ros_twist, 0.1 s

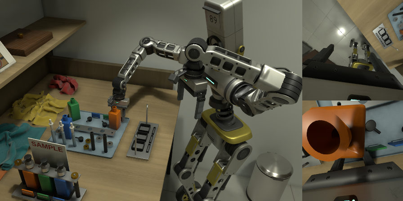R 462 -308 32, 10 13 -99, 81 -58 0, 49. L 370 235 443, 0 0 -100, 0 -100 0, 110. Base. Camera 820 892 977, -35 -76 -55, -92 40 4

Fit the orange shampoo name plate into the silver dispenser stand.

right_twist: {linear: {x: -0.001, y: -0.002, z: 0.165}, angular: {x: 0.00, y: 0.00, z: 0.00}}
right_gripper: {position: 0.043}
left_twist: {linear: {x: 0.000, y: 0.000, z: 0.000}, angular: {x: 0.00, y: 0.00, z: 0.00}}
left_gripper: {position: 0.110}
cmd_vel: {linear: {x: 0.000, y: 0.000}, angular: {z: 0.00}}
